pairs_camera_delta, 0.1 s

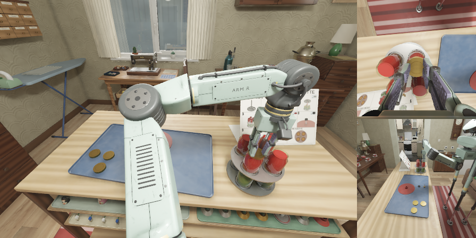R 270 101 476, 0 82 57, -99 -10 14, 30. Base. Camera 560, 0 -82 -57

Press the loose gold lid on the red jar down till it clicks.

position x=-2 y=-7 z=-5 rotation rx=-0.5 ry=+0.0 rz=+0.0 grip=-1 | base forward=+0 left=+0 turn_left=+0.0
